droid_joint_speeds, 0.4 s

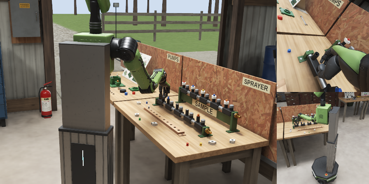R joints 36 12 65 -65 16, 673 -293 90, 0 0 -100, 94 -35 0, 29, tips 15 25 124, 24 69 125, 6 70 125, -10 40 66. Torso joints 810. Base. Camera -1573 -587 743, 94 20 -27, 21 -98 2

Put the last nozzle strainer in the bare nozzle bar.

[-0.16, -0.04, 0.53, -0.35, -0.01, 0.82, 0.001, 0.022, -0.005, -0.001, -0.010, -0.001, 0.000, -0.011, -0.002, 0.000, 0.000, -0.003, 0.000, 0.000, 0.000, 0.000]
